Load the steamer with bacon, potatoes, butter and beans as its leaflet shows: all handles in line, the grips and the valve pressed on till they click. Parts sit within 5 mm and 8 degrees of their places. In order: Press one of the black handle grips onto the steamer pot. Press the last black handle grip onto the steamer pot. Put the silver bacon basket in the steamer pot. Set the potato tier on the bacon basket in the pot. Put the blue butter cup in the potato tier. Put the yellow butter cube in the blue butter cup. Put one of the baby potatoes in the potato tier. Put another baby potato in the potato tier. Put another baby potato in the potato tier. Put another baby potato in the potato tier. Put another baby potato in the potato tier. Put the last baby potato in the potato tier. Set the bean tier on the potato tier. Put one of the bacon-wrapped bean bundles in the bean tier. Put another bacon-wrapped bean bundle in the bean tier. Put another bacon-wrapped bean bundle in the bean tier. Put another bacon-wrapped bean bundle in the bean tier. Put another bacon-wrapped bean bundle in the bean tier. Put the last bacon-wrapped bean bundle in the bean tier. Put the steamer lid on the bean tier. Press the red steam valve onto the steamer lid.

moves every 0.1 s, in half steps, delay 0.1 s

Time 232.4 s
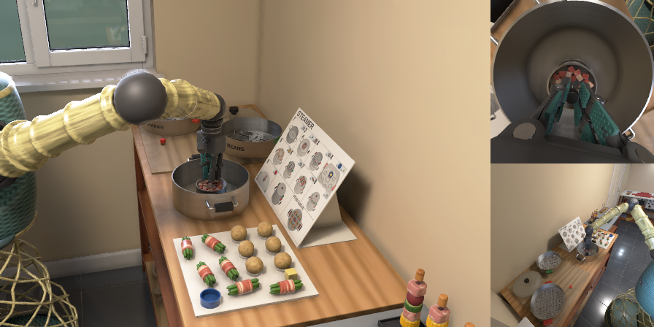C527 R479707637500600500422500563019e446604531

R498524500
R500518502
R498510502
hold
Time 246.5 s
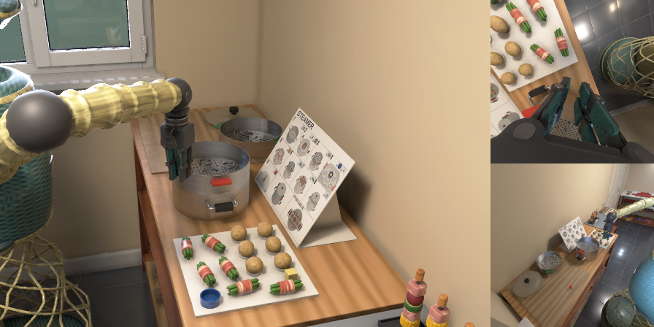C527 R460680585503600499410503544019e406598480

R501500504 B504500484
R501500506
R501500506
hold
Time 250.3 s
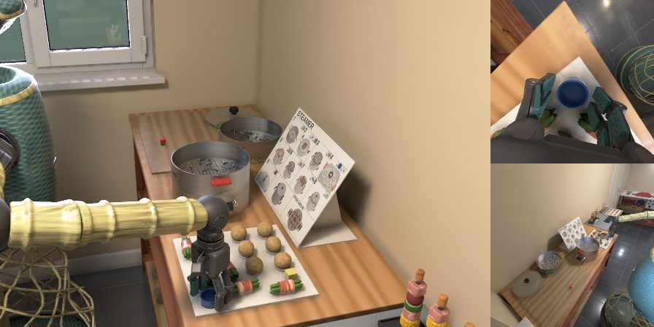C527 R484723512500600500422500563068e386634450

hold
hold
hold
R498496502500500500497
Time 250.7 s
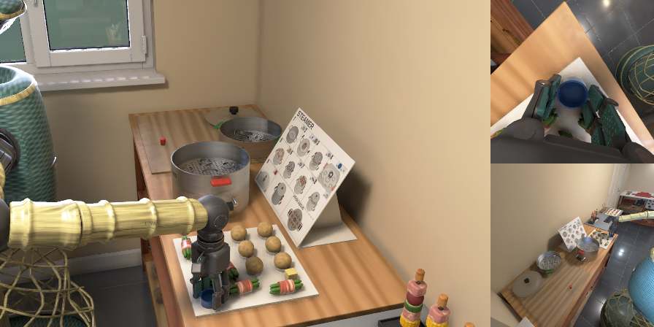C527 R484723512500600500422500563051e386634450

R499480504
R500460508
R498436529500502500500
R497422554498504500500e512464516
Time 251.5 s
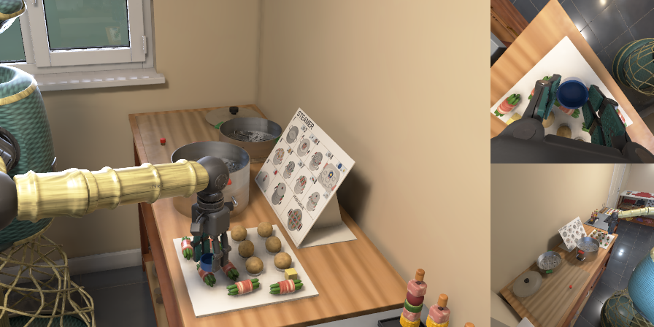C527 R484704527500600500425500566050e390623455

R495454601500508500500e541454547
R495460601502508502500e542452552
R495464603502508502500e543450558
R495466603500508500500e543452560
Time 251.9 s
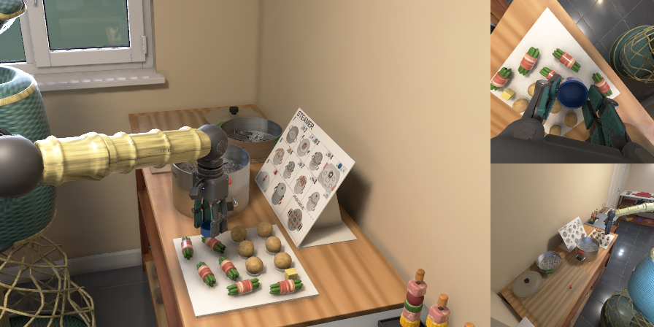C527 R483694548500600499429501571050e399611466

R496468605500508500500e544454564
R494470606502508500500e543456567
R494472606502508500500e539458569
R496472605502508500500e538460574
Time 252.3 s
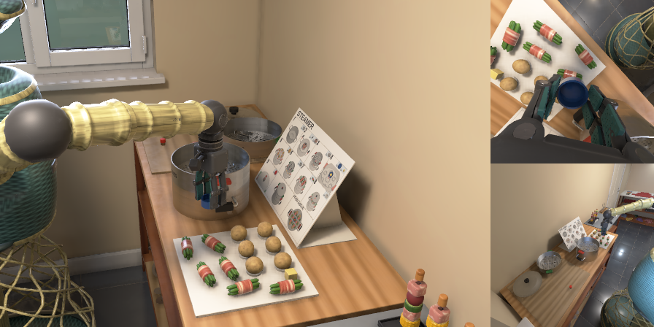C527 R482687571500600499434501575050e409600480

R496476605502508502500e539464576
R494478608502508502500e537466580
R494484608500508500500e538470582
R497486609500508500500e536474584
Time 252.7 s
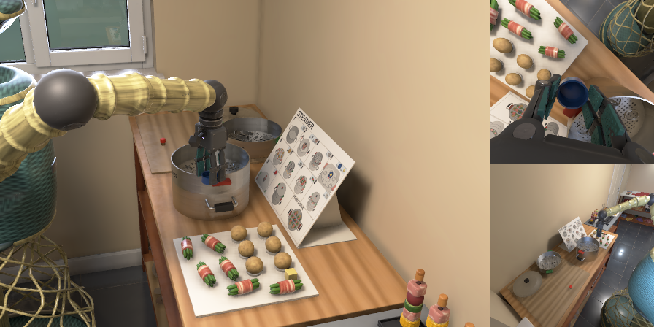C527 R481681594500600500439500579050e417592498

R497494609502508500500e535476587
R494502608502508500500e533482587
R493518604502508500500e535490589
R496534599502508500500e537500586
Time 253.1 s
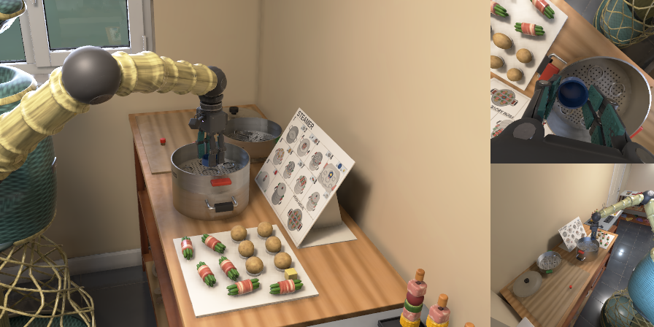C527 R480680618500600499444500583050e425586518

R497552580500506500500e536510574
R498566556500504500500e534520556
R500558529e525518531
R500542508502502500500e515514511
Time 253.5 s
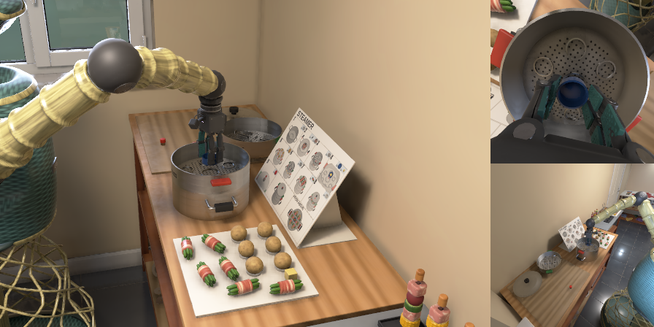C527 R479691636500600499448501585050e433588535

R500522500
R500510498
R500502500
hold
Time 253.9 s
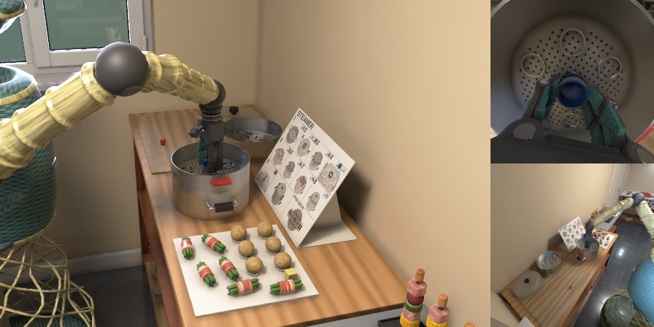C527 R479697637500600500449500586050e436590537

hold
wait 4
R500508498
R502514498
R502516498
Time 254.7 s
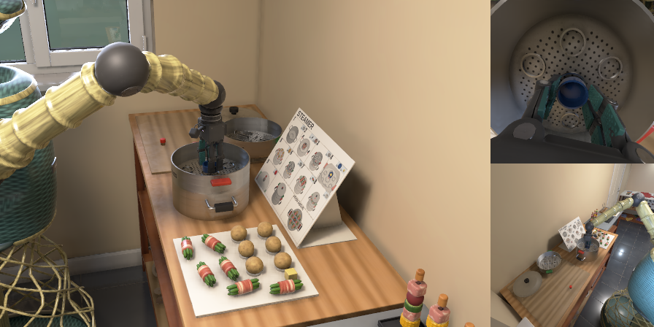C527 R479697637500600500449500586050e436590537

R502514498
R500510500
hold
hold
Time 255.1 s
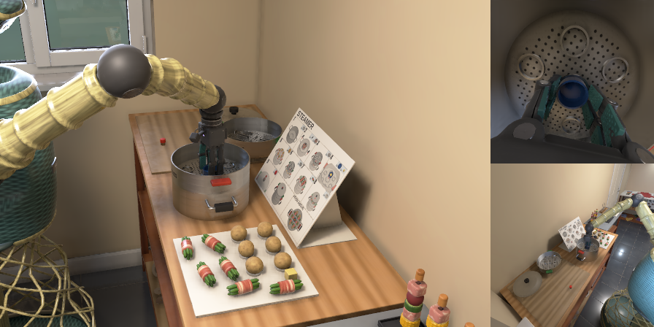C527 R479701636500600500449500586050e437591537

R500500500500500500509
hold
hold
hold
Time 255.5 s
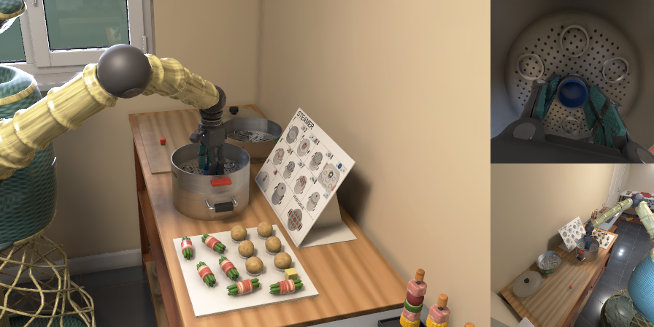C527 R479701636500600500449500586060e437591537

R498496500
R500480500
R501460496500498498500e489490486
R511440477500490498500e484492464
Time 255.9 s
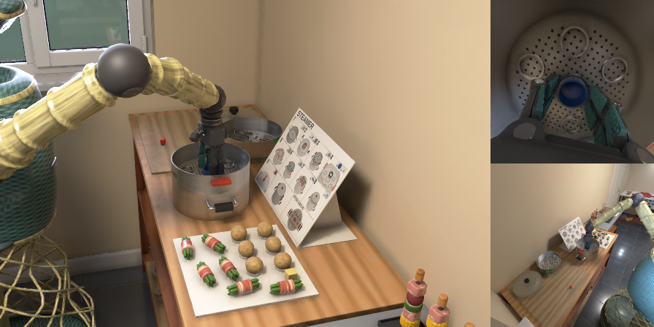C527 R479699636500600500449500586059e436590537

R525430454500482500500
R540442430500472502500
R548464416500466500485e488522425
R550482410500464500500e492534424
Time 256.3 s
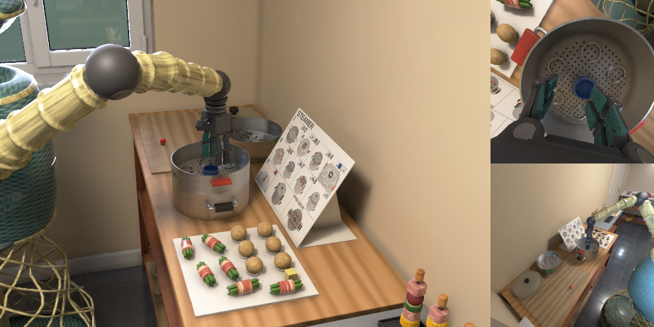C527 R484686627500600500438500578059e432590526

R552492407500462500500e491534430
R550498410500462500500e493536436
R551502412500462498500e493538440
R552508409498462498500e492538444
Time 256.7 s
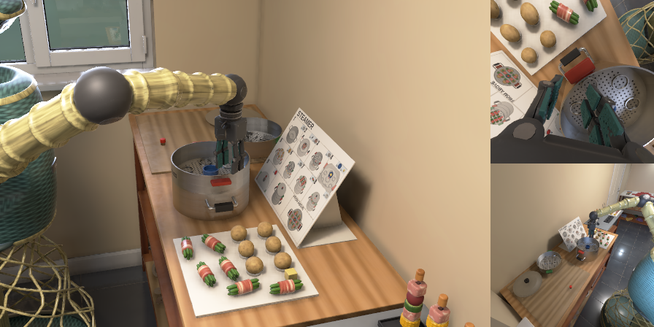C527 R496683607500600501418499557044e430597510

R552510409498464498500e492536451
R550512410498464500500e492536453
R550512410500462500500e492536455
R550516410500462498500e493536459
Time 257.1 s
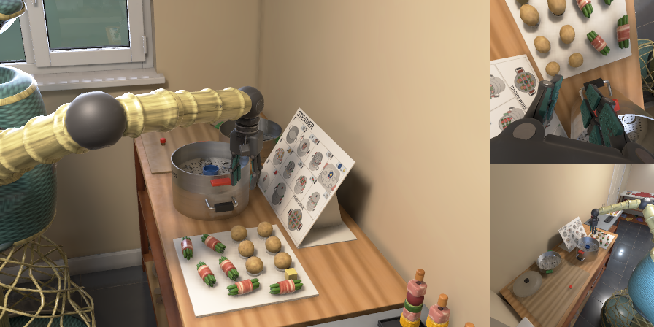C527 R507685587500600500405500532044e428606499

R550520410500462498500e494538462
R552520409498462498500e495538468
R551524412498462498500e498538472
R549528412500464498500
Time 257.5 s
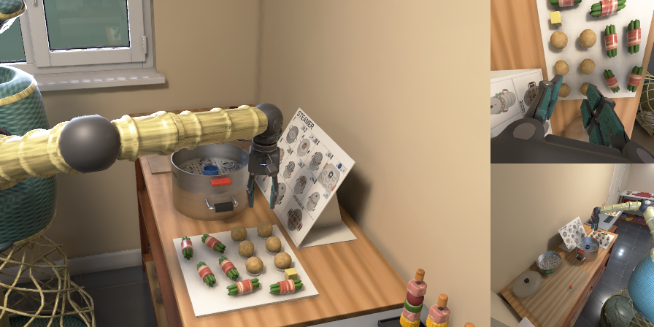C527 R518689567500600500400500503044e427614490

R549534412500464498500
R547544414498464498500
R547552421498466498500e507542486
R539560434500472498500e510546488
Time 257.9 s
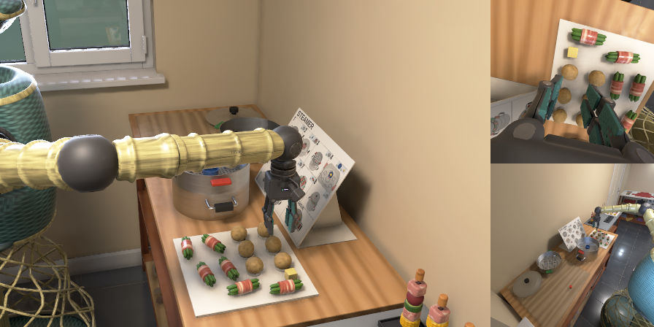C527 R529697547500600500403500476044e427622485

R528566449500478498500e510542492
R517556472500488498500
R506538491
R502520500498498498500
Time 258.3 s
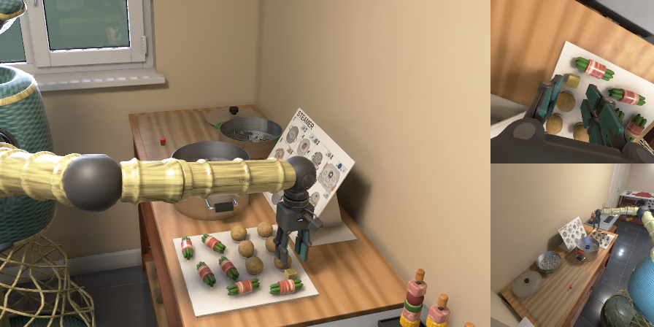C527 R536710535500600501408500460044e429631483

hold
R498502502500500500500
R498500502
hold
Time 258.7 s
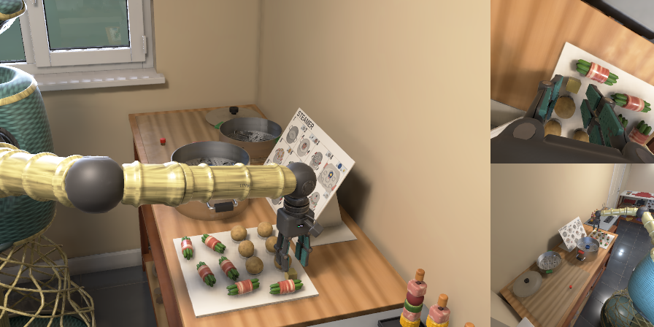C527 R536713535500600500409500459044e430632484

hold
hold
R498514502500504500491
R497530503500508500500
R497536503500508500500
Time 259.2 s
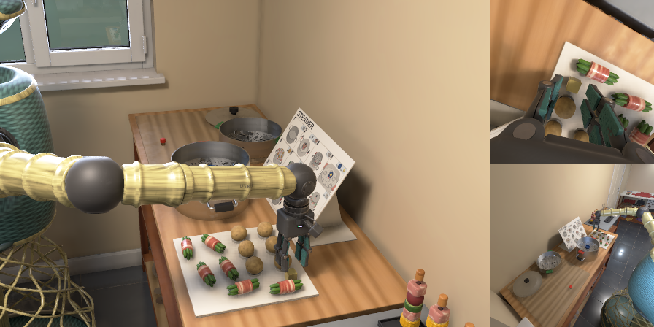C527 R536714535500600500408500460044e430632484

R498528502
R498516502
hold
hold
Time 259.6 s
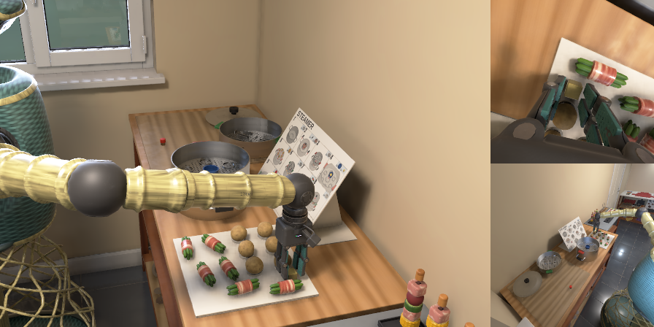C527 R535721535500600500407500464035e431634484

R500498500500500500487
hold
hold
hold
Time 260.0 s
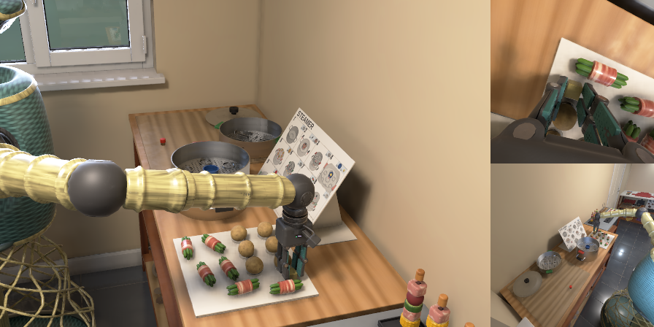C527 R535721535500600500407500464025e431634484

R498494502
R498480502e497498497
R498460502e493490495
R495432507e489476498
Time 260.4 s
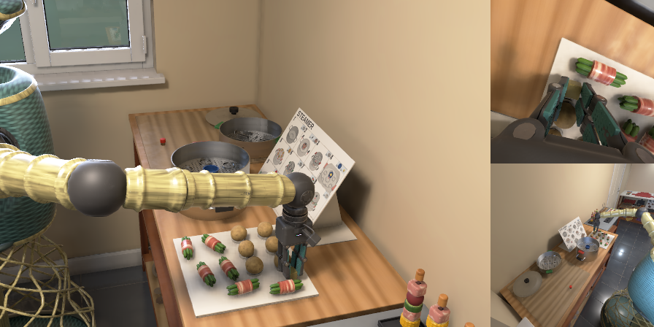C527 R535719535500600500407500464025e430634484

R490410519e488466501
R482404532
R475410544
R466424560500502500500
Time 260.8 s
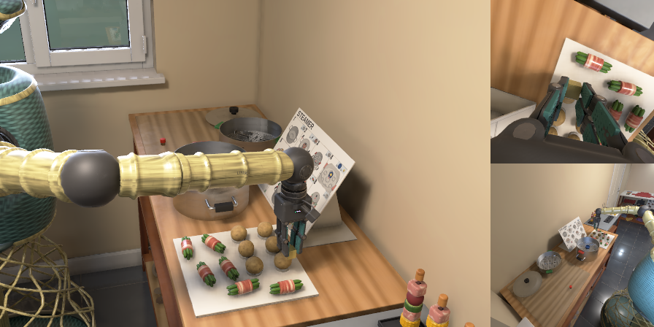C527 R533702539500600500407500464025e428627484

R459440574e494466511
R454458583500502502500e499474515
R451472588500504502500e504476520
R450478592e505474523
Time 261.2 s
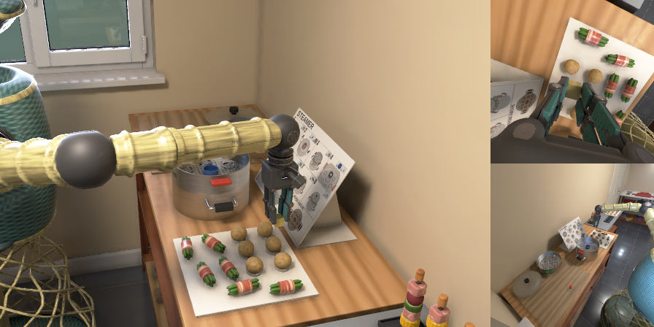C527 R525688554500600500406501465025e426619486

R448480593500502500500e507474525
R448480593e508474527
R450480592500502502500e509472533
R450480590500504502500e511476534
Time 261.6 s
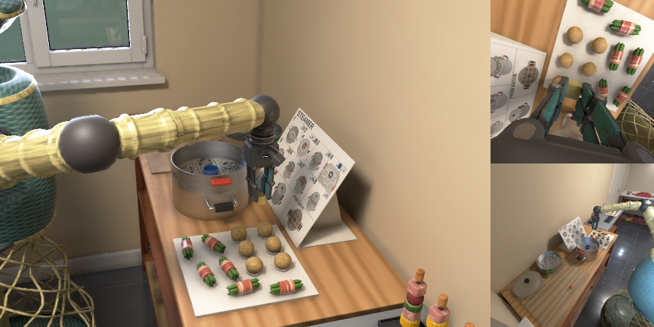C527 R514684574501600500406501467025e427612492

R450480592e512476536
R450482592e511472541
R448484593500502500500e512472545
R448486593500504500500e514474546
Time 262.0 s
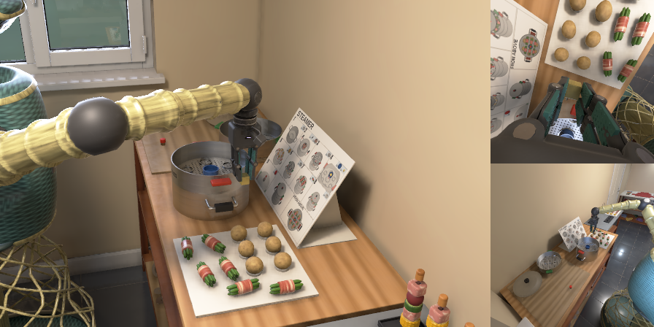C527 R503680594500600500405500468025e430606500

R448490593e514476548
R448496593502502502500e515478552
R448500593502502502500e516480556
R450508590e517482560
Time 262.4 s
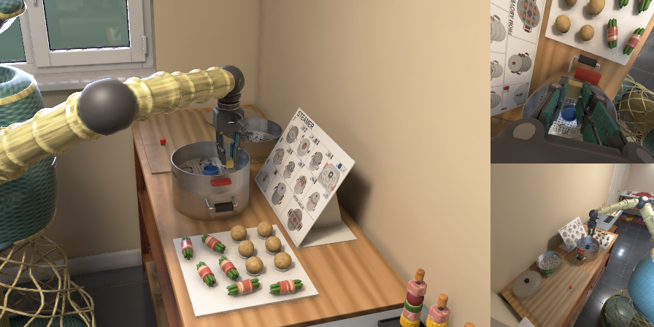C527 R491678614501600500404500471025e433601511

R451520588500502500500e519488561
R459538574e522500555
R467550558502502502500
R482546532502502502500
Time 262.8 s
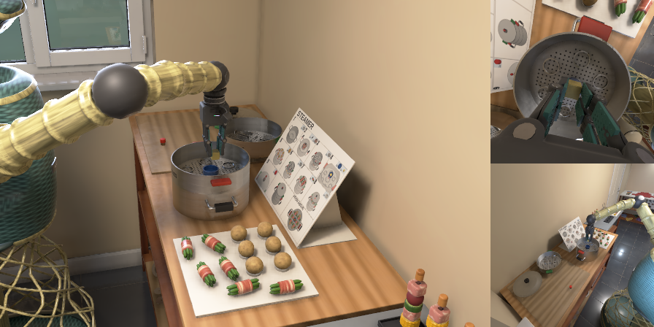C527 R481682633501600499404500472025e437598525

R492534512
R497518503
R500508500
hold
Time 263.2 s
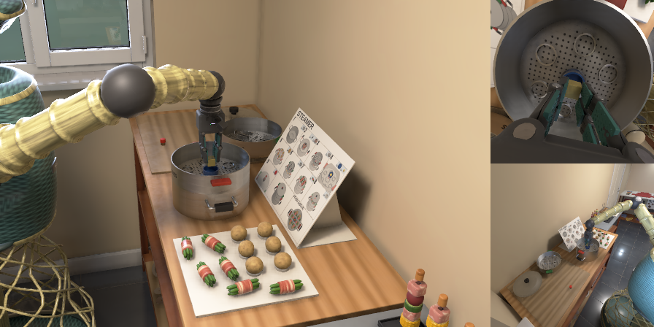C527 R479690638500600500404500473025e440600529

R500500500
hold
hold
R498510502
R499520504
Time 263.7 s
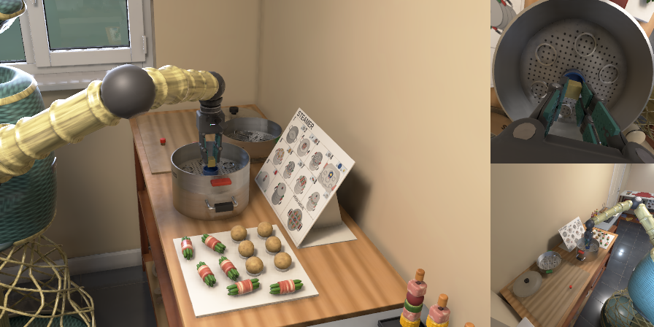C527 R479690638500600500404500473025e440600529

R498522502e509512504
R498520502e509512502
R500518500e505508503
R500516500e503506503
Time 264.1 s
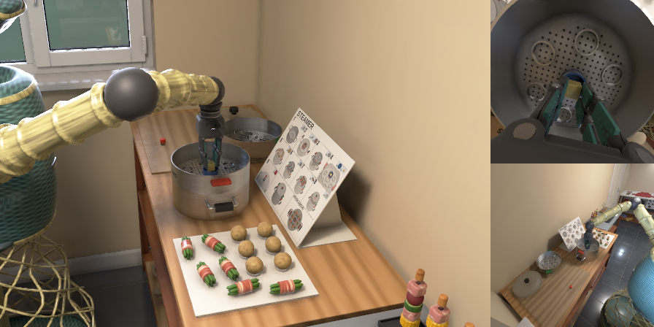C527 R478695638500600500404500473025e441602529

Re502504502
hold
R500500500
hold
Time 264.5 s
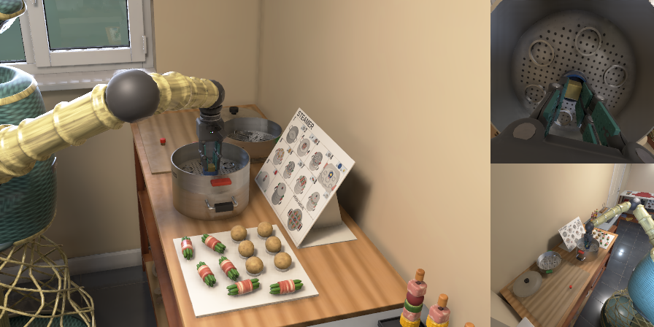C527 R478697638500600500404500473025e442603530

hold
hold
R498500500500502500509
hold
hold
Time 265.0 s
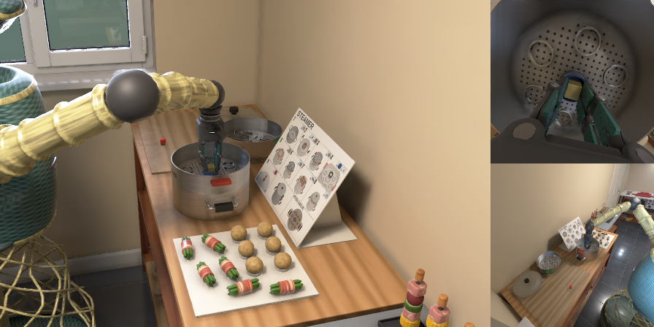C527 R478697638500600500404500473034e442603530

hold
R500488500
R500470500
R505452485e486486483
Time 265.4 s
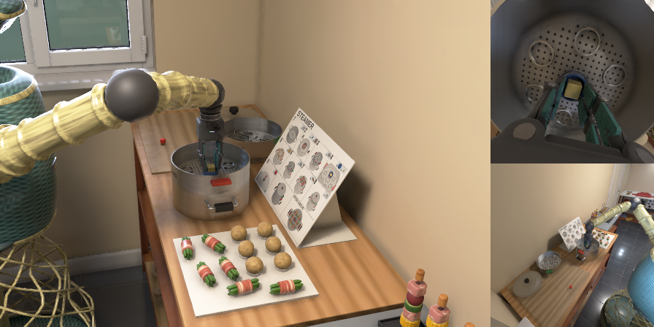C527 R478696638500600500404500473034e441602530

R516438460e478486462
R527442433500502500528e472490445
R533458415500504500500e471498432
R535476407498504500500e473506430
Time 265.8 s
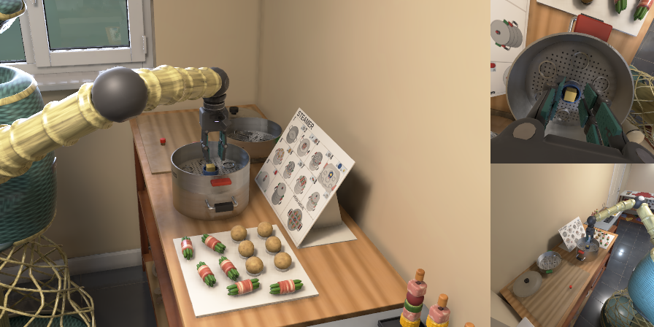C527 R483684627500600500403500474044e437599522

R538488402498504500500e473512430
R538496402500504500500e473518432
R538502402500504498500e474520436
R537512404498504498500e477524441
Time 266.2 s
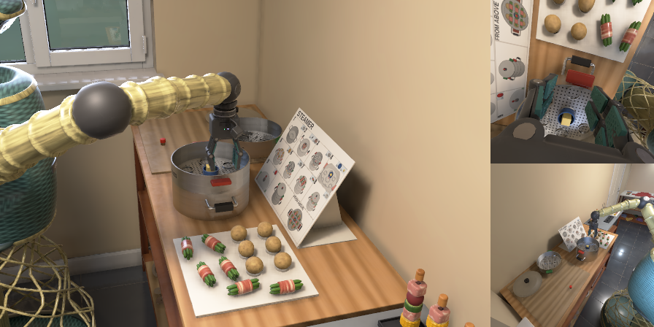C527 R491681606500600501403500477062e431602506

R537524406498504500500e483528446
R535544413498504500500e486532452
R531562424e491536459
R522578442500502500500e500540469
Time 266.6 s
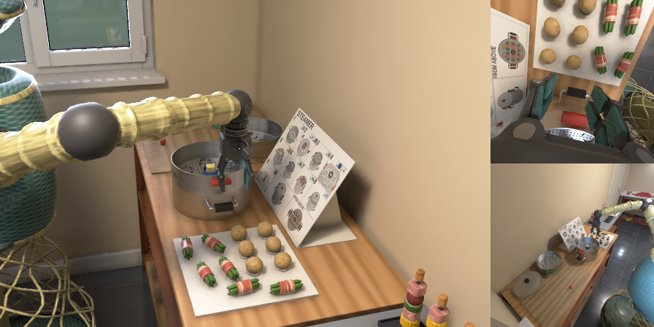C527 R499689586500600500402500480062e426608494

R515584464e508540482
R508576480498502498500e510532492
R502554491
R500530500
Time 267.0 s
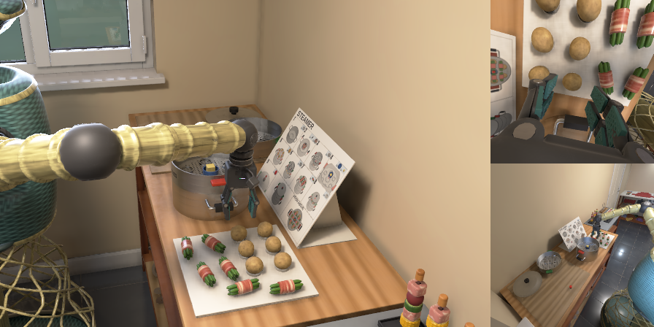C527 R502706578500600500402500481062e427617489

R498514502
hold
R498500500
hold
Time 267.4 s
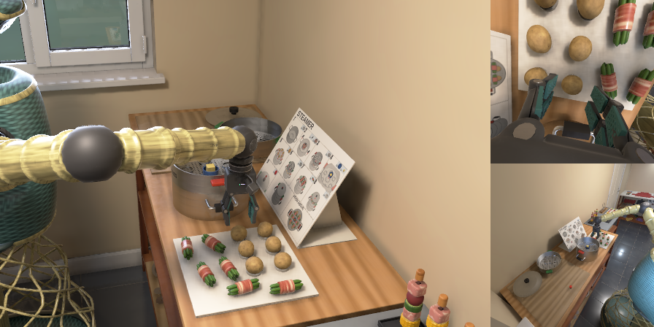C527 R502709578500600499402500481062e428618489

hold
R500500502
hold
R500502502
R500514502
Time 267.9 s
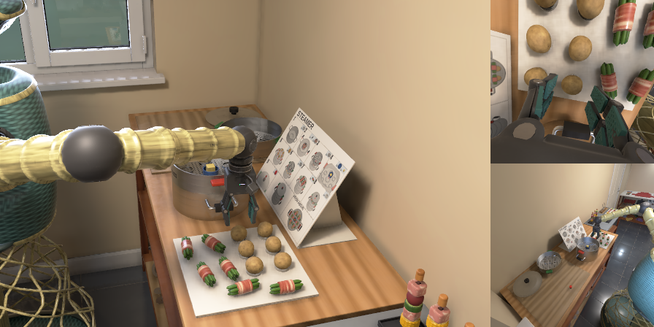C527 R502709578500600499402500481062e428618489

R499530504
R498546502
R498554502e512526499
R500546500502500500500
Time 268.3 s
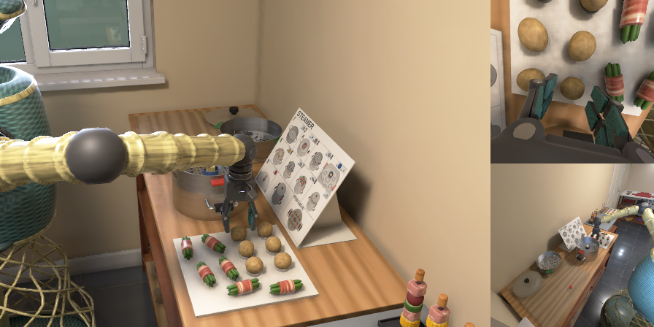C527 R502716578500600499402500481062e430619490

R500532500
R500514500500500500500
R498504502
hold
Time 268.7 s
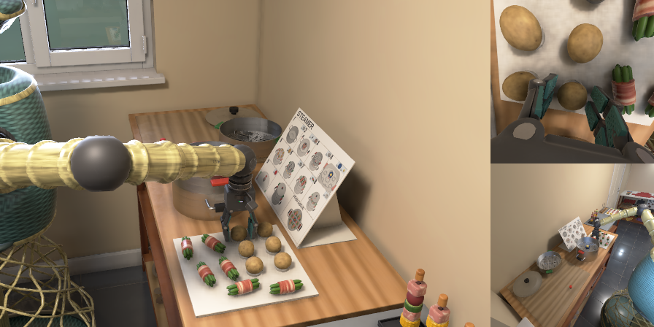C527 R502722578500600500402500481062e432623490

R500498500500500500482
R500498500
hold
hold
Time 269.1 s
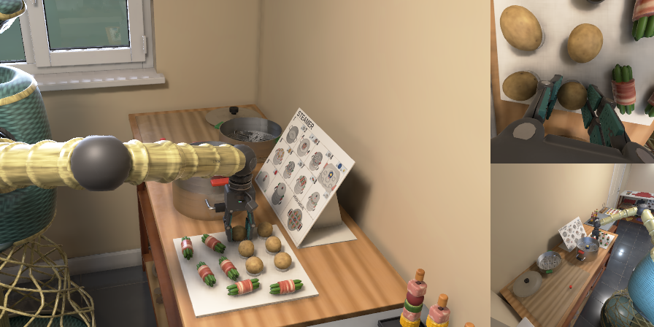C527 R502722578500600500402500481046e432623490

R500496500
R500482500
R498460502
R497432505e485476495
R495410507e480468494
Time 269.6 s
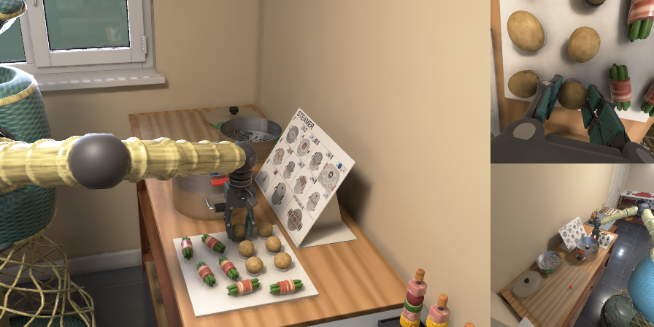C527 R502718578500600500402500481046e431621490

R495398513e482460502
R490396522500498500500e486458509
R483402536e489458517
R477408548500496502500e495458526
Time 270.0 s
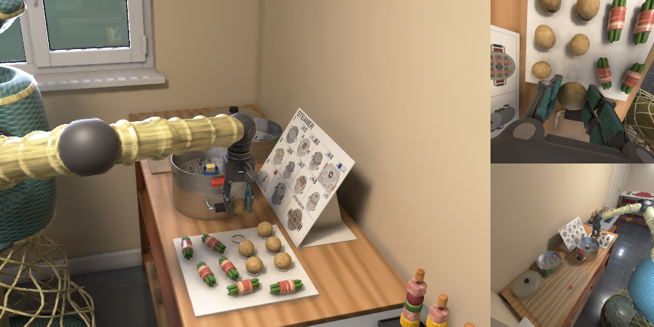C527 R500697581501600500402501481046e427613490

R473426563e501460535
R467442576500496500500e507462543
R461460588498494500500e515466550
R456476593500494500500e520472555
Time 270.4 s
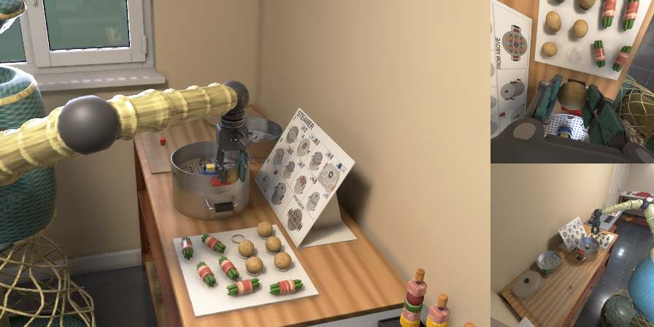C527 R495681594500600500402500478046e426604497

R460500590500494500500e522482555
R464522579500494500500e525494552
R475554554e526510535
R488576529502498502500e527524519
